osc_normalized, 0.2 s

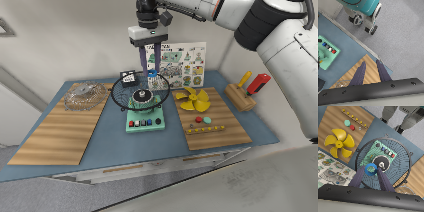R 561 -102 273, -1 0 -100, -28 96 0, 47. L 299 319 313, 0 0 -100, -64 77 0, 40. Base. Head -15 50. Camera 144 -21 534, 62 -17 -76, -27 -96 0

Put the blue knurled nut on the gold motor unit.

[0.030, 0.310, -0.004, 0.008, -0.007, 0.344, 0.44, 0.000, 0.000, 0.000, 0.000, 0.000, 0.000, 0.37, 0.000, 0.000, 0.000, 0.000, 0.000]
